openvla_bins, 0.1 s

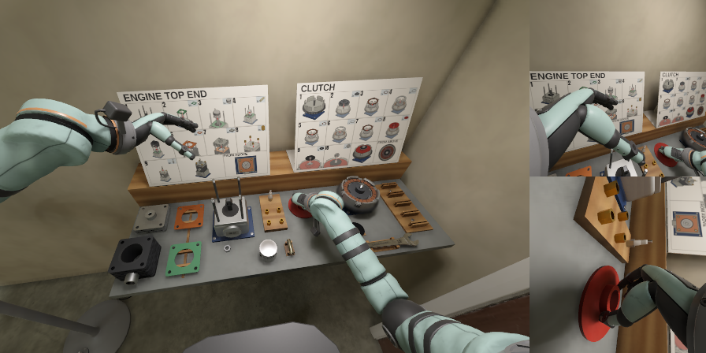R 144 101 758, 33 26 91, -81 -42 41, 28, tips 13 11 104, 13 66 105, 5 37 61. L -155 -78 428, 76 32 57, 18 73 -66, 81, tips 13 10 103, 18 -89 104, 3 -89 105. Base. Camera 1447, 1 -70 -71

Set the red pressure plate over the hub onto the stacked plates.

128 128 128 128 128 128 38 128 129 128 128 127 128 128 128 127 128 128 128 128 128 128 255 128 128 128 128 128 128 128 128 128 128 128 128
